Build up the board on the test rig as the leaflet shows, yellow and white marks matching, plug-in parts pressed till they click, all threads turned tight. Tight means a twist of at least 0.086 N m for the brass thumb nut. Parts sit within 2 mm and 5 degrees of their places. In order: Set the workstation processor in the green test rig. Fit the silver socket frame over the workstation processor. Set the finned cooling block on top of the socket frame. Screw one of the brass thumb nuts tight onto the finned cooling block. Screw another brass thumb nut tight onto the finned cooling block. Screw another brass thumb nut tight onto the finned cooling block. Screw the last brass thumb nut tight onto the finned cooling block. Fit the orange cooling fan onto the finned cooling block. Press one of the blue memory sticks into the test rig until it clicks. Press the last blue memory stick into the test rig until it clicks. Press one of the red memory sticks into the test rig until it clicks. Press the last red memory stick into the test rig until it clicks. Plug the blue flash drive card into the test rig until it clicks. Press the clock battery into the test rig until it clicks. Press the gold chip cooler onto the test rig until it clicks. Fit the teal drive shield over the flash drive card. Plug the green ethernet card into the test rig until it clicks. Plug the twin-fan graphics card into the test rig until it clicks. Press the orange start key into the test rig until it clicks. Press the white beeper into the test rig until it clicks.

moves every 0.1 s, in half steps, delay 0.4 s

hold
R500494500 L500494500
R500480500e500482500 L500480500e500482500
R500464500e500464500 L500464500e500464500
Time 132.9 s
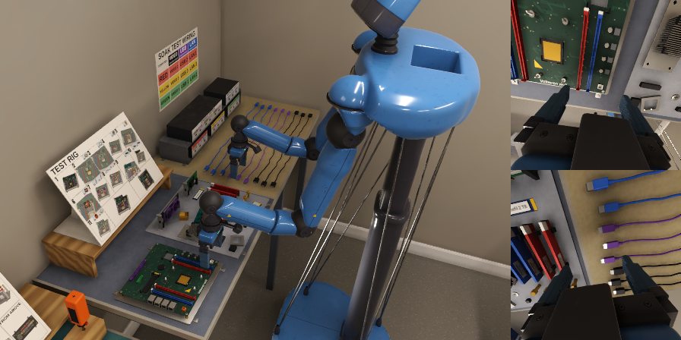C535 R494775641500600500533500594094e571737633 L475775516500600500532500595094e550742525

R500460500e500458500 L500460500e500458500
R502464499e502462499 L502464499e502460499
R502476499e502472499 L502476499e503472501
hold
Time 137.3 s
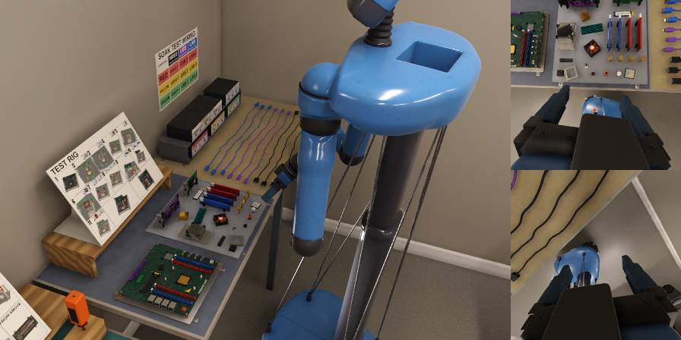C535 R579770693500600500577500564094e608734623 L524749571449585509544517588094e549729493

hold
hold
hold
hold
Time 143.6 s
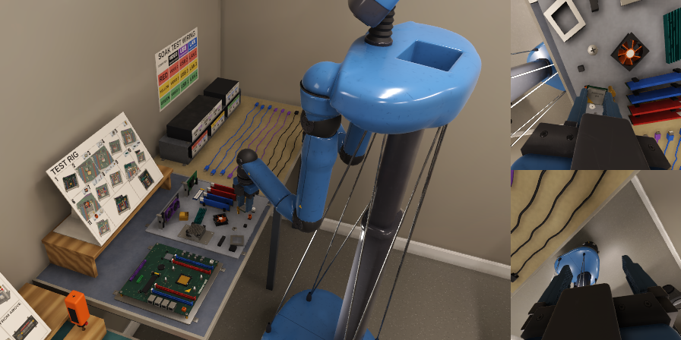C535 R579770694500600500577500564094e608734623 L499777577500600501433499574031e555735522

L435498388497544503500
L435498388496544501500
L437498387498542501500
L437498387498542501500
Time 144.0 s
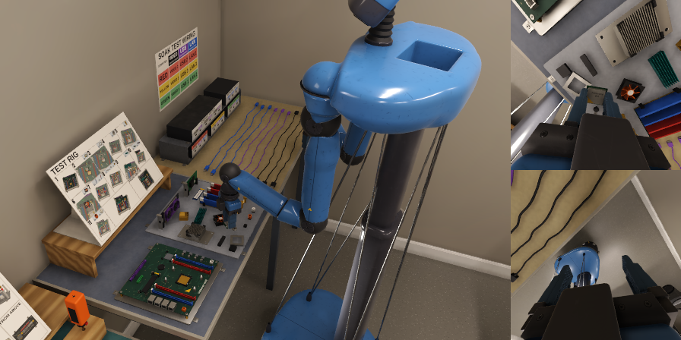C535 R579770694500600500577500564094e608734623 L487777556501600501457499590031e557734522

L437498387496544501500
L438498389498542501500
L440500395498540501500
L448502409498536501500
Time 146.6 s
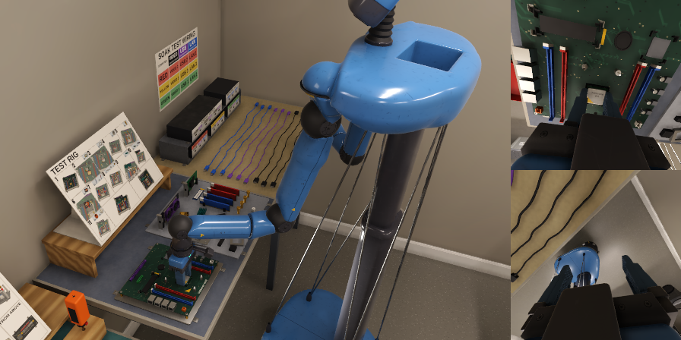C535 R579770694500600500577500564094e608734623 L454785498500600500532500595031e531732519

hold
L500478500
L503458503500504500504
L521460526500518500500
L542472552500534500511
L560486571500546500500
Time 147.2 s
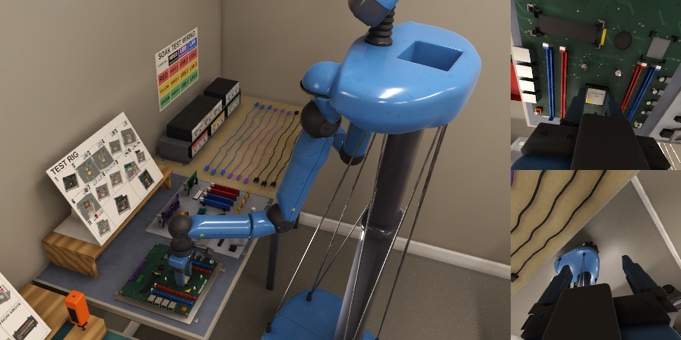C535 R579770694500600500577500564094e608734623 L454785498500600500532500595038e531732519

L568498581500554500516
L566504582500554500500
L563508579500554500506
L565512580502556499500
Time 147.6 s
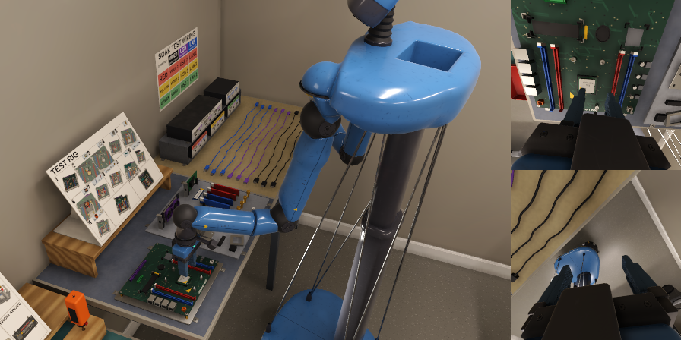C535 R579770694500600500577500564094e608734623 L460777506500600500549500587047e539734523

L569514583502558499500
L567514584502556499500
L563514579502552499500
L556512566500544500500
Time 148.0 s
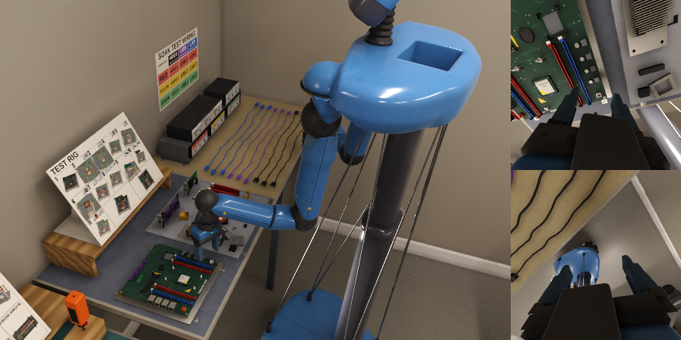C535 R580770694500600500577500564094e608734623 L475778524499600499581501559061e555735525

L545512555500538500500
L534510543502528499500
L525508531502520499500
L511504517502510499500
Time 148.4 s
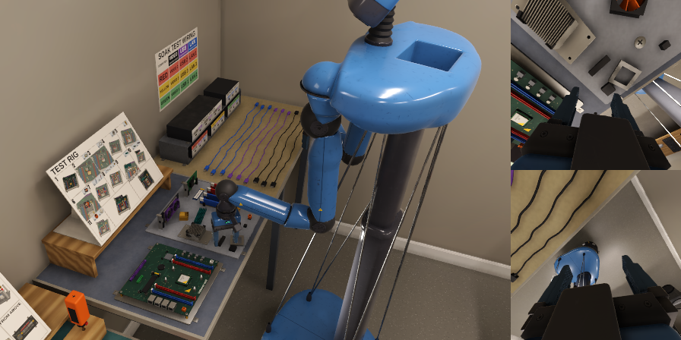C535 R579770694500600500577500564094e608734623 L489781542500600500598501521061e567733520

hold
hold
hold
hold
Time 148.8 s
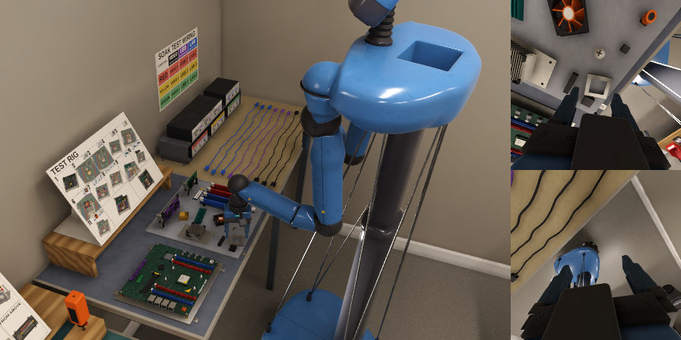C535 R579770694500600500577500564094e608734623 L496783550499600500600501501061e569733517

L500516500500500500497
L499534503
L501536502499498498500
L500528500
L500516500
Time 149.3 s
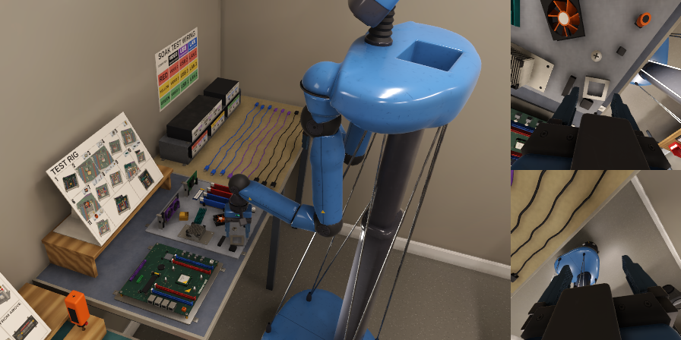C535 R579770694500600500577500564094e608734623 L496783550500600500600500501061e569733517

L500504500
hold
hold
hold
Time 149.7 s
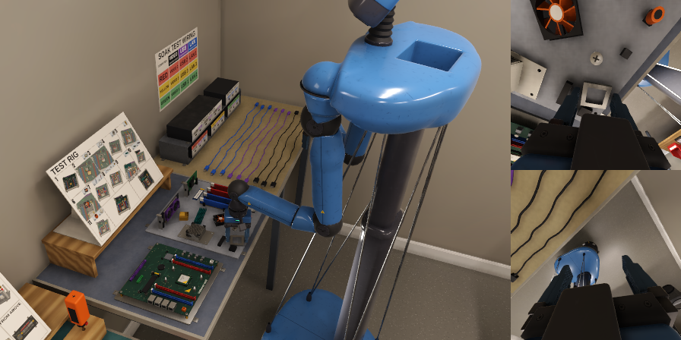C535 R579770694500600500577500564094e608734623 L496790551501600500600499502058e568733517

L500500500500500500460
L500500500500500500460
L500500500500500500460
L500498500501500502460
L500498500501500502490
L500500500500500500490
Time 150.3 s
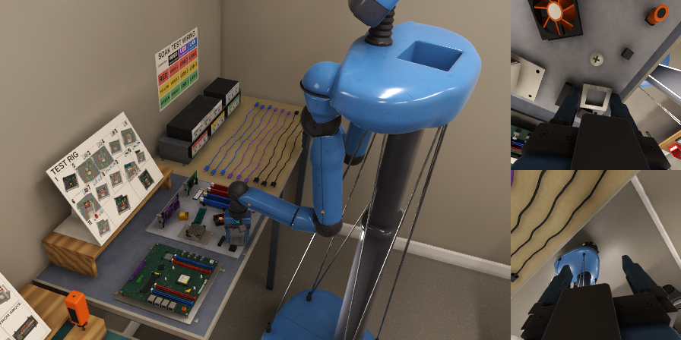C535 R579770694500600500577500564094e608734623 L496790551500600500600500502058e568733517

L500500500500500500490
hold
hold
hold
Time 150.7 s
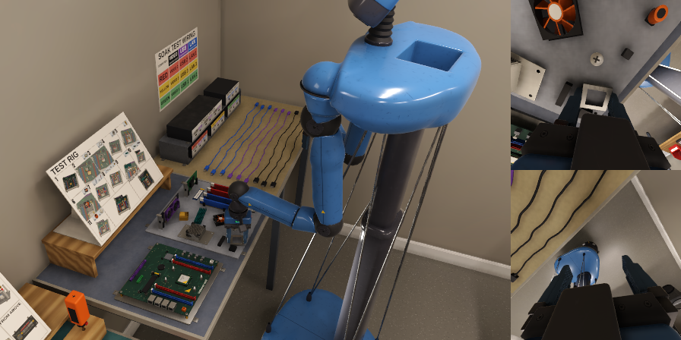C535 R579770694500600500577500564094e608734623 L496790551500600500600500502049e569733517

hold
L499480496
L491460488500502500500
L471462464499508498500
L451470440499512498500
L438474423500514500500
L431478415498516501500
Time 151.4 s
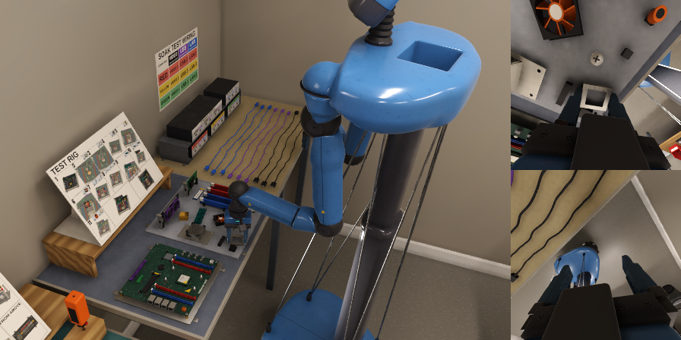C535 R579770694500600500577500564094e608734623 L496787550500600500600500502049e569733518

L429482412498516501500
L429482412498518501500
L429484412498518501500
L429486412498516501500
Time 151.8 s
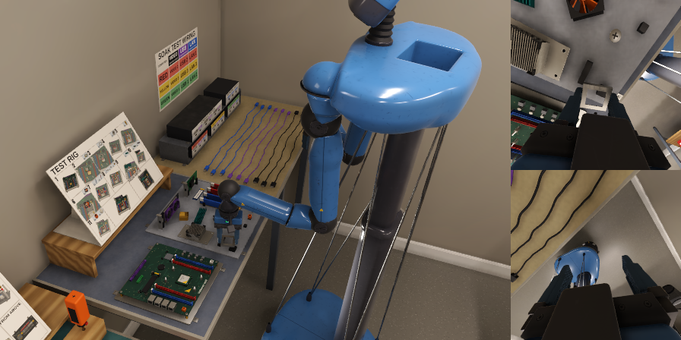C535 R579770694500600500577500564094e608734623 L484781536500600501600500493049e560734524

L431490417498516501500
L435494422498516501500
L446500433498512501500
L458506448498510501500
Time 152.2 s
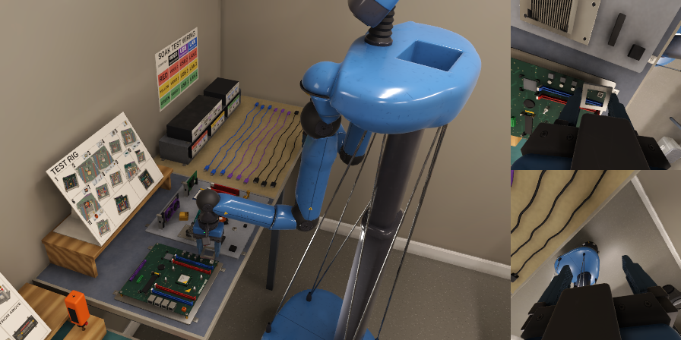C535 R579770694500600500577500564094e608734623 L471777519500600501598500481049e549735525

L475516469
L491524488
L499516498
L500504500
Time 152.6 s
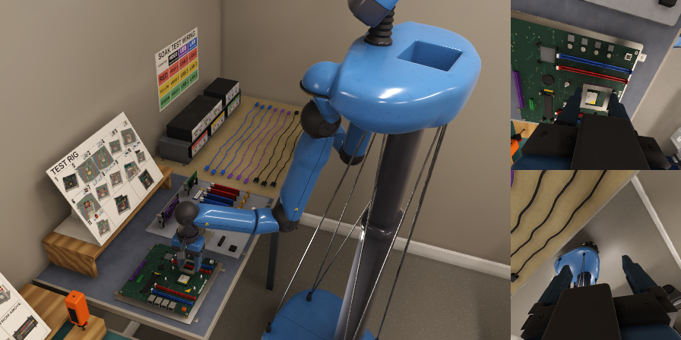C535 R579770694500600500577500564094e608734623 L457776502501600500596500470049e533733521

hold
L500500500
hold
hold
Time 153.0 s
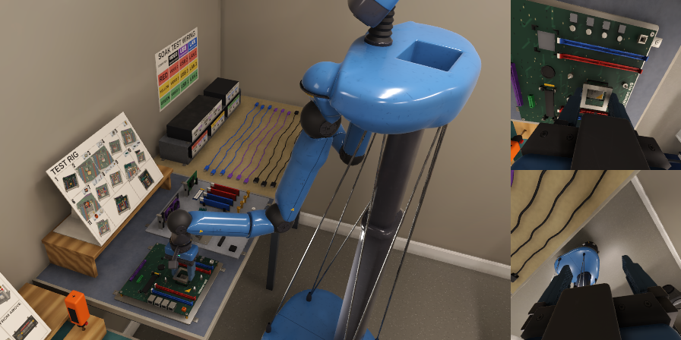C535 R579770694500600500577500564094e608734623 L454780498500600500595500468049e530732519

hold
L500510500
L503520501
L503520501
L500516500
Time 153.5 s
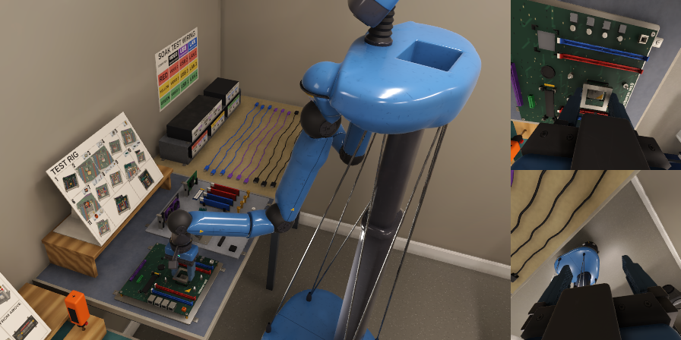C535 R579770694500600500577500564094e608734623 L454780498500600500595500468049e530732519

L500514500
L500512500
hold
hold
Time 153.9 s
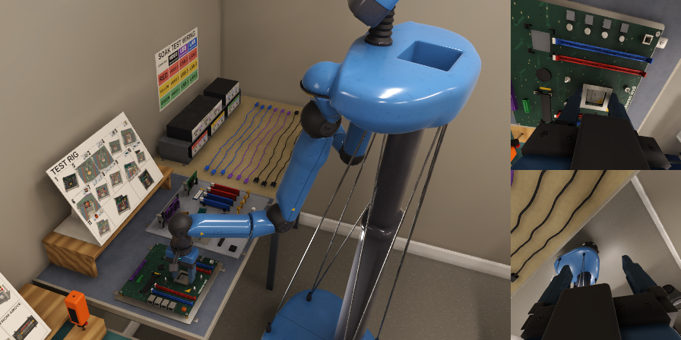C535 R579770694500600500577500564094e608734623 L454785498500600500595500468049e531732519

hold
L500510500
L500518500
L500524500
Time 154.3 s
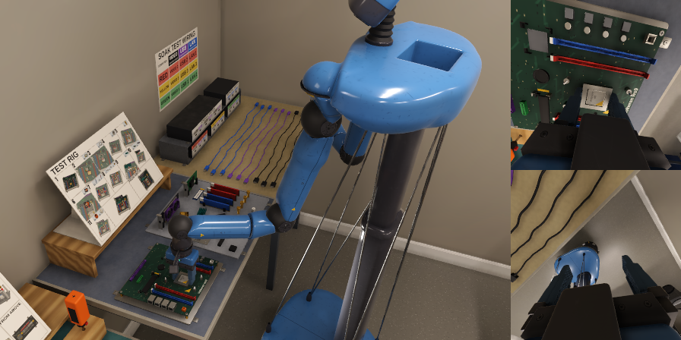C535 R580770694500600500577500564094e608734623 L454786498500600500595500468049e530732519

L500532500
L500538500
L500540500502500499500
hold
hold
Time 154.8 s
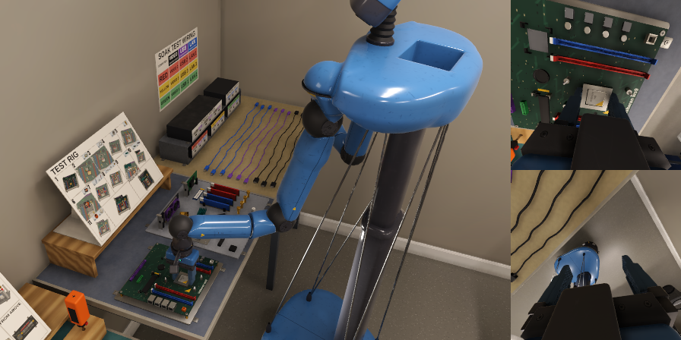C535 R580770695499600500577501564094e608734623 L454786498500600499595500468049e530732519

L500532500
L500522500
L500514500
L500508500
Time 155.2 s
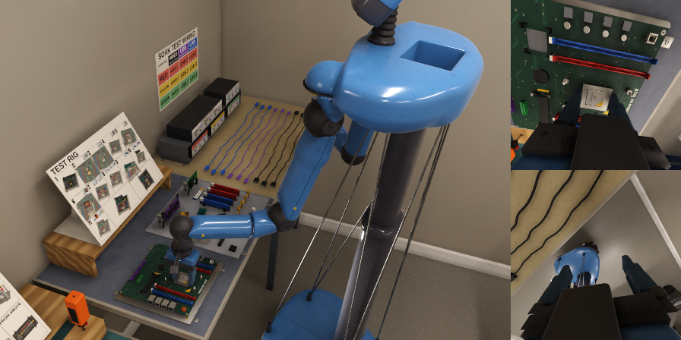C535 R581770695499600500577501564094e608734623 L454786498499600499595501468049e530732519

L500504500
L500502500
hold
hold
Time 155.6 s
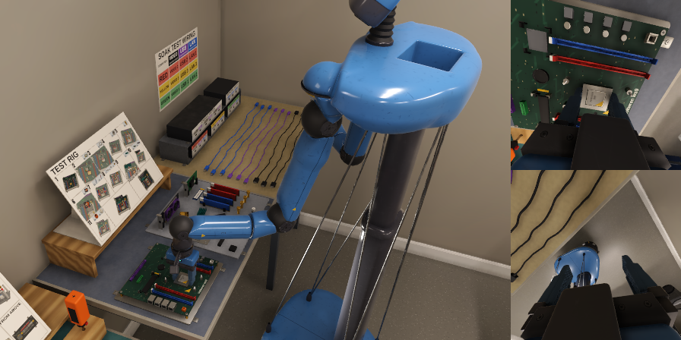C535 R580770694500600500577500564094e608734623 L454786498499600499595501468049e531732519

L500502500501500497510
L500502500501500497506
hold
hold
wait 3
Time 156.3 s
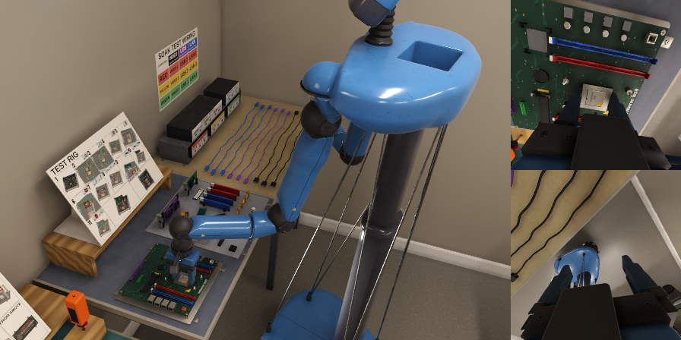C535 R580770694500600500577500564094e608734623 L454786498499600500595501468049e531732519

hold
L500474500
L500452506500496500503
L501454536500474500500
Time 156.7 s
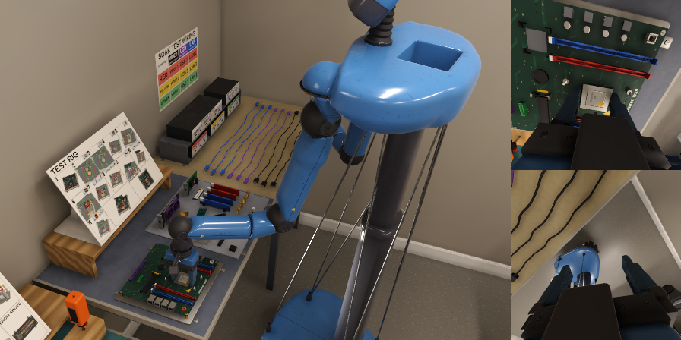C535 R579770694500600500577500564094e608734623 L454786498500600500595500468055e531732519

L504468567500448500506
L507480590500430500500
L507488602502422499503
L506492605502418499500
